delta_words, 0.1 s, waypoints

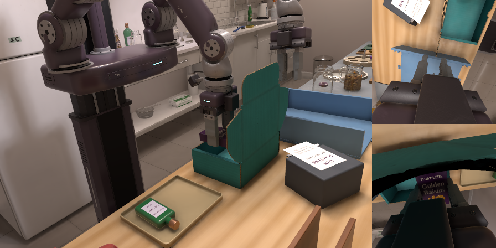R 58 326 677, -1 100 0, -64 -1 -77, 57. L 264 219 792, -4 97 -24, -75 13 65, 30. Base. Camera 1283, -4 39 92, 100 9 0

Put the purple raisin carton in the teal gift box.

R right 22 down 1 away 22 ccw 2 close 2 L right 0 tipaway 0 B500500499
